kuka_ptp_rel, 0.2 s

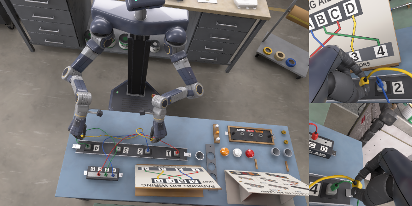R joints 42 56 -57 90 24 -83 43, 612 -258 154, 12 4 -99, 94 -32 10, 3, tips 15 33 125, 17 58 126, 7 44 64, -10 42 57, -22 42 52. L joints 34 60 -68 96 24 -83 71, 597 131 154, 19 -20 -96, -92 -37 -11, 4, tips 15 -32 124, 16 -58 126, 7 -45 65, -10 -42 58, -22 -42 52. Torso joints 555. Base. Camera 974 30 1348, -45 8 -89, -5 99 11

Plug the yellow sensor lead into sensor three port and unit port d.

R: PTP_REL {A1 -3.51, A2 0.65, A3 3.90, A4 -7.53, A5 2.39, A6 6.63, A7 2.62}
R: GRIP(0.0)
R: SET_thumb({thumb_x 0.2, thumb_y 3.0, thumb_z -1.0})
R: SET_index({index_x 0.4, index_y -2.8, index_z -1.2})
R: SET_middle({middle_x 0.0, middle_y 0.7, middle_z -1.0})
L: PTP_REL {A1 -5.31, A2 -2.36, A3 0.88, A4 -0.73, A5 -3.66, A6 2.14, A7 8.47}
L: GRIP(0.0)
